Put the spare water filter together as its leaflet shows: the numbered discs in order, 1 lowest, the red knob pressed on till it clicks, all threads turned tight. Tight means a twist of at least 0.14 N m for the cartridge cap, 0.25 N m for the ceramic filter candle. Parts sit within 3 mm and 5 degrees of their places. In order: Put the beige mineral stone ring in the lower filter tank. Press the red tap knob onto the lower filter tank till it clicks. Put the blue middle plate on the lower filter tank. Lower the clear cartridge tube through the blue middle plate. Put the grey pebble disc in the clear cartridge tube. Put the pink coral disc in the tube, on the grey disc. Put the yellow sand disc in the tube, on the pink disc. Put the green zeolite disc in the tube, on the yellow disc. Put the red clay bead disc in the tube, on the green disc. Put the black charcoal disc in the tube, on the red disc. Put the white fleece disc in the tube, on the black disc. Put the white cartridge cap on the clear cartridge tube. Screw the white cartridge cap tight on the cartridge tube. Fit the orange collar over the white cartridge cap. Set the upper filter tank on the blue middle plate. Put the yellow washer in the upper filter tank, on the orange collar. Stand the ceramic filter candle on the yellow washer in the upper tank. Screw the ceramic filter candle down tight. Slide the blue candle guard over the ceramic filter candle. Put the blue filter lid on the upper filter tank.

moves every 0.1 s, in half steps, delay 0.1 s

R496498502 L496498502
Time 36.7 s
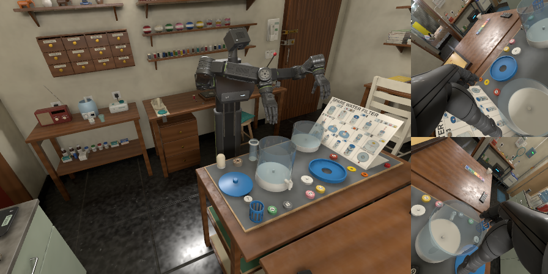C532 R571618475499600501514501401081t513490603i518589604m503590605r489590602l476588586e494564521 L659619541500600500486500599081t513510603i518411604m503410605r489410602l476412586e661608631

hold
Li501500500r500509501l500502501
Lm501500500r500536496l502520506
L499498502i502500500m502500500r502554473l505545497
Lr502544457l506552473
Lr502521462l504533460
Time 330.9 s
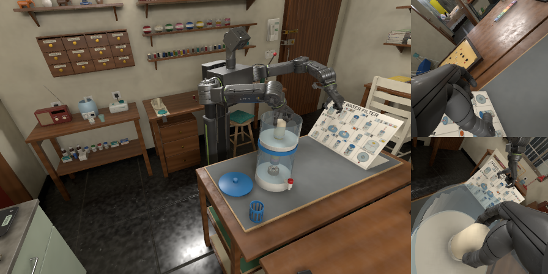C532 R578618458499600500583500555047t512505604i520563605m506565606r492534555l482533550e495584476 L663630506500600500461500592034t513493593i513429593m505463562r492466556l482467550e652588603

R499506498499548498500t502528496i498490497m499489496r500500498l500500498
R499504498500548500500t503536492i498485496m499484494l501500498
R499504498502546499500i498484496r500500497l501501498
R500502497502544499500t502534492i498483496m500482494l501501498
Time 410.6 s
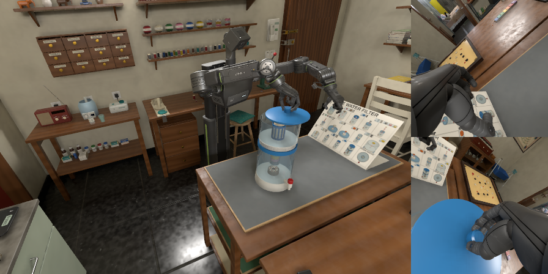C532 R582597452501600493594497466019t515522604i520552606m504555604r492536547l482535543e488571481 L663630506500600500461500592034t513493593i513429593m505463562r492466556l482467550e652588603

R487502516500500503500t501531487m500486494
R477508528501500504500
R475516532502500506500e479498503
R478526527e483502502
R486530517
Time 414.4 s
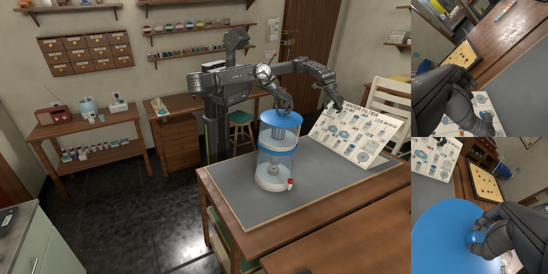C532 R577603457498600494594500466019t512522604i520551605m506555604r492536547l482535543e483572481 L663630506500600500461500592034t513493593i513429593m505463562r492466556l482467550e652588603

hold
Rt505532487m499485494
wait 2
R499502498
R499502496
R499502493
hold
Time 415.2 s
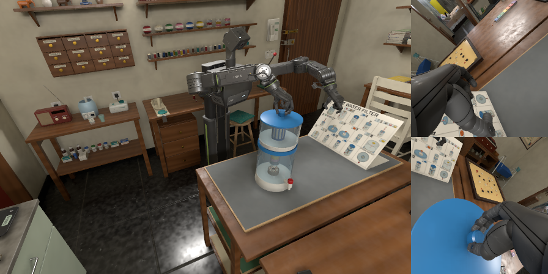C532 R578603457498600494594500466019t512522604i521551605m506555605r492536547l482535543e483572481 L663630506500600500461500592034t513493593i513429593m505463562r492466556l482467550e652588603

R499502493t505532486
hold
hold
hold
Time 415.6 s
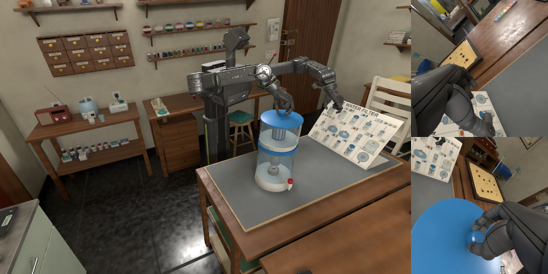C532 R578603456498600494594500466019t512522604i521551605m506555605r492536547l482535543e484572481 L663630506500600500461500592034t513493593i513429593m505463562r492466556l482467550e652588603

R495500504
R493500511
R493500514
R493500516
hold
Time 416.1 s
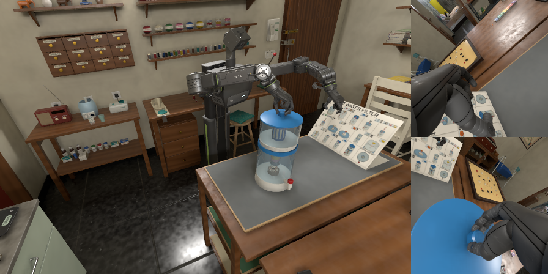C532 R577603457498600494594500466019t512522604i521551605m506555605r492536547l482535543e483572481 L663631505500600500461500592034t513493593i513429593m505463562r492466556l482467550e652588603

Rt506532486
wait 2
R500500500
R500498497
R502498496
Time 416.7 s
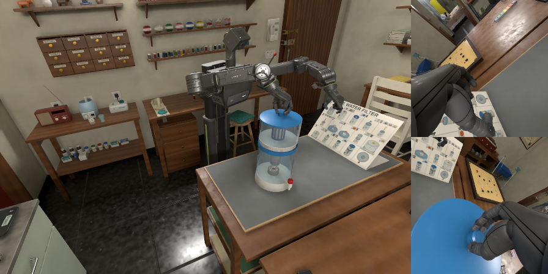C532 R577603458498600494594500466019t512522604i521551605m506555605r492536547l482535543e482572481 L663630505500600500461500592034t513493593i513429593m505463562r492466556l482467550e652588603

hold
hold
hold
hold
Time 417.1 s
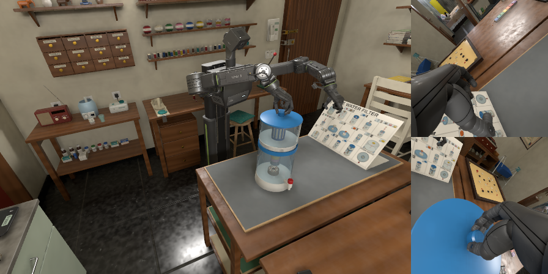C532 R577603457498600494594500466019t513522604i521551605m506555605r492536547l482535543e483572481 L663630506500600500461500592034t513493593i513429593m505463562r492466556l482467550e652588603

hold
Rt503517495i498492497m499492497
Rt499500500i500499500m500499500
Rt500499500i500501500m500501500
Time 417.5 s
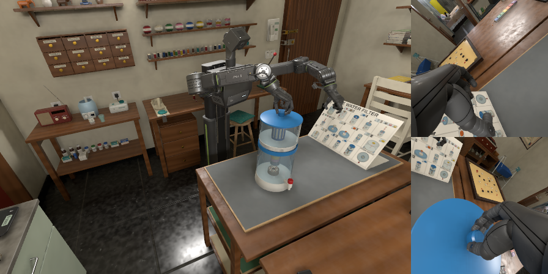C532 R577603457498600494594500466019t514522604i521552605m506555605r492536547l482535543e483572481 L663630506500600500461500592034t513493593i513429593m505463562r492466556l482467550e652588603

Rt500499500i500501500m501502500
Rt500499500i500502500m500502500
Rt500498500i500503500m500503500
Rt500493500i499511500m500508500r500499503l500500501
R497494503t500489500i499515500m500513500l500498505
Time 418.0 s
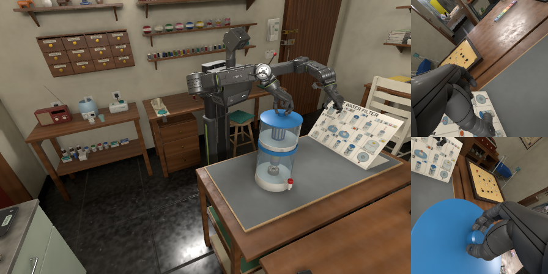C532 R577603457498600494594500466025t513518605i521554605m506558605r492536547l482535543e483572481 L663630506500600500461500592034t513493593i513429593m505463562r492466556l482467550e652588603

R497480503i499514500m499511500r500498506l500499503
R495462504m499506500r500499504e508482506
R489448512l500500501e501476510
R478440524r500500502
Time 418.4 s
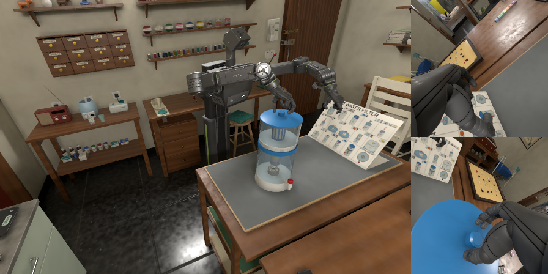C532 R577601457498600494594500466049t513508605i520570606m506571605r492534552l482534546e483571481 L663630505500600500461500592034t513493593i513429593m505463562r492466556l482467550e652588603

R463434543
R452430557r500500502l501500501
R452438557l501499503
R457452548l500500501
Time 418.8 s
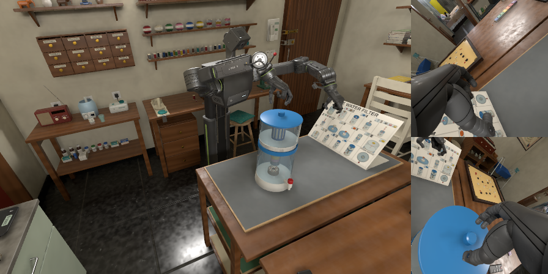C532 R573591462498600494594499466051t513507605i520571606m505571605r492534554l482533548e479568484 L663630506499600500461500592034t513493593i513429593m505463562r492466556l482467550e652588603

R472470532l500500502
R486484517r500499501
hold
hold
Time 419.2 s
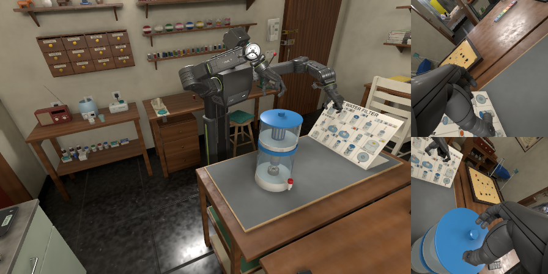C532 R568585468498600494594500466051t513507605i520571606m505571605r492534555l482533550e475566485 L663630506500600500461500592034t513493593i513429593m505463562r492466556l482467550e652588603

hold
hold
hold
hold
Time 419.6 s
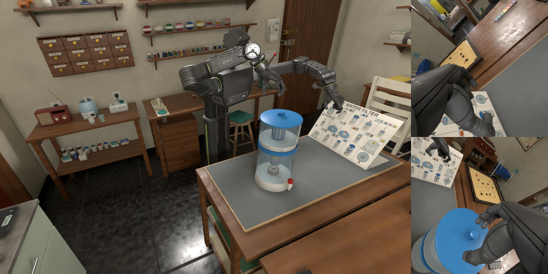C532 R567585468498600495594500466051t513507605i520571606m505571605r492533556l482533550e475566485 L663630506500600500461500592034t513493593i513429593m505463562r492466556l482467550e652588603

hold
hold
hold
hold
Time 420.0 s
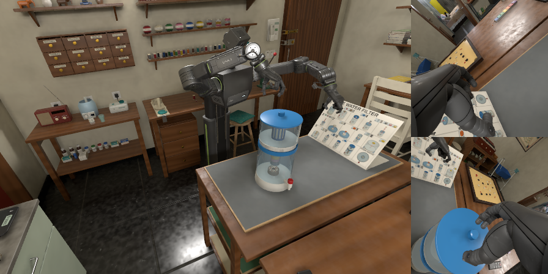C532 R567585468498600495594500466051t513507605i520571606m505571605r492533556l482533550e475566485 L663630506500600500461500592034t513493593i513429593m505463562r492466556l482467550e652588603

done
